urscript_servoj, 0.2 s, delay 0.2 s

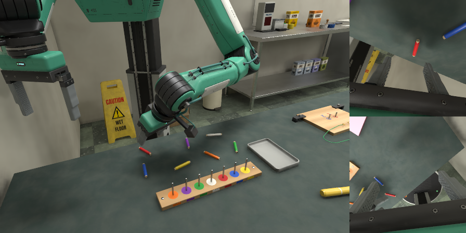R joints 45 -3 -47 84 34 -115 54, 574 56 229, 0 0 -100, 0 -100 0, 110. L joints 4 32 -23 105 64 -96 90, 389 199 63, -28 -47 -84, 86 -51 -1, 60. Torso joints 856. Camera 898 416 421, -85 -23 -47, -24 97 -4
servoj([0.7901, -0.0469, -0.8259, 1.4661, 0.5852, -2.0151, 0.9500]) # right
rq_move(0) # right
servoj([0.0678, 0.5637, -0.4029, 1.8400, 1.1218, -1.6744, 1.5713]) # left
rq_move(116) # left
set_torso([0.856])

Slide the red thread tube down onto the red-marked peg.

servoj([0.0607, 0.5343, -0.3965, 1.8213, 1.1181, -1.6453, 1.5987]) # left
